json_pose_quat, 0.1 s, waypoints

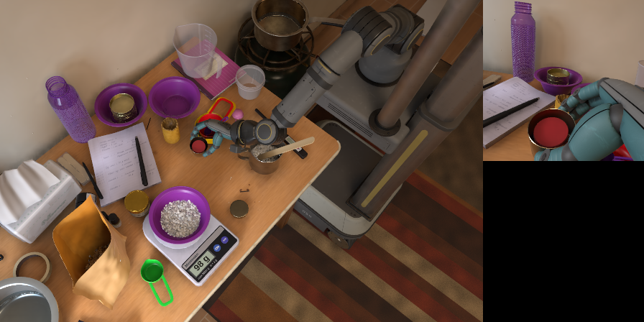R 274 559 115, 26 61 -75, 96 -22 16, 42, tips 13 9 105, 18 64 105, 3 63 105. Camera -147 922 1121, 27 -36 -89, -75 -66 4
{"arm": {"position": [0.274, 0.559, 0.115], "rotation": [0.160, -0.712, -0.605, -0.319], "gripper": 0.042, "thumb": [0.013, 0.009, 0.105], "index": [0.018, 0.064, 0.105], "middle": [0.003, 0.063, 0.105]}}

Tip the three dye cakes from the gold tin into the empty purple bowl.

{"arm": {"position": [0.349, 0.528, 0.130], "rotation": [0.101, -0.653, -0.690, -0.294], "gripper": 0.028, "thumb": [0.014, 0.026, 0.103], "index": [0.018, 0.053, 0.103], "middle": [0.003, 0.056, 0.103]}}
